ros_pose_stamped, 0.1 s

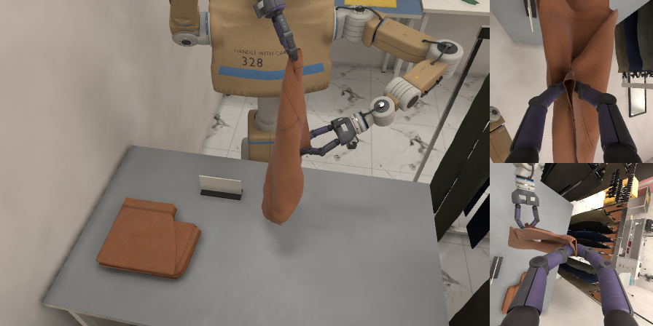R 434 34 691, 55 39 -74, 79 4 61, 0, tips 0 -3 146, 0 12 148. L 428 88 374, 17 -89 -42, 98 18 0, 0, tips 0 8 147, 0 -9 148. Base. Camera 1207 -50 1177, -67 -3 -74, -1 100 -4
right_pose: {position: {x: 0.4335, y: 0.0339, z: 0.6912}, orientation: {x: 0.599, y: 0.716, z: 0.346, w: 0.092}}
right_gripper: {position: 0.0000}
right_thumb: {thumb_x: 0.0000, thumb_y: -0.0032, thumb_z: 0.1463}
right_index: {index_x: 0.0000, index_y: 0.0116, index_z: 0.1481}
left_pose: {position: {x: 0.4282, y: 0.0876, z: 0.3741}, orientation: {x: 0.540, y: 0.646, z: -0.344, w: 0.415}}
left_gripper: {position: 0.0002}
left_thumb: {thumb_x: 0.0000, thumb_y: 0.0080, thumb_z: 0.1471}
left_index: {index_x: 0.0000, index_y: -0.0089, index_z: 0.1480}
base: {forward: 0.0000, left: 0.0000, turn_left: 0.000}

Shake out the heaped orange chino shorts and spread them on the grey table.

right_pose: {position: {x: 0.4333, y: 0.0338, z: 0.6919}, orientation: {x: 0.599, y: 0.716, z: 0.347, w: 0.093}}
right_thumb: {thumb_x: 0.0000, thumb_y: 0.0251, thumb_z: 0.1279}
right_index: {index_x: 0.0000, index_y: -0.0316, index_z: 0.1179}
left_pose: {position: {x: 0.4267, y: 0.0866, z: 0.3746}, orientation: {x: 0.540, y: 0.646, z: -0.344, w: 0.415}}
left_gripper: {position: 0.0005}
left_thumb: {thumb_x: 0.0000, thumb_y: -0.0220, thumb_z: 0.1284}
left_index: {index_x: 0.0000, index_y: 0.0340, index_z: 0.1173}
base: {forward: -0.0001, left: -0.0001, turn_left: 0.000}
